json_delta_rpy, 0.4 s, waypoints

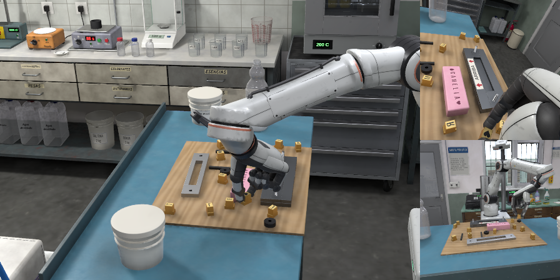R 592 144 84, 23 -12 -97, -57 -82 -3, 3, tips 21 50 176, 22 86 178, 9 62 98, -14 57 87, -30 57 78. Base. Camera 359 1329 795, 23 -87 -43, -97 -24 -4

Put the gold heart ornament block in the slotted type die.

{"arm": {"position": {"x": -41.2, "y": -85.6, "z": 11.5}, "rotation": {"roll": 7.4, "pitch": -3.8, "yaw": -33.8}, "grip": 0.00, "thumb": {"thumb_x": 2.0, "thumb_y": 9.0, "thumb_z": -3.0}, "index": {"index_x": 1.3, "index_y": -9.8, "index_z": -2.9}, "middle": {"middle_x": 0.1, "middle_y": 0.2, "middle_z": -6.3}, "ring": {"ring_x": -0.4, "ring_y": 1.6, "ring_z": -6.3}, "little": {"little_x": -0.7, "little_y": 1.9, "little_z": -4.8}}, "base": {"forward": 0.0, "left": 0.2, "turn_left": 0.0}}
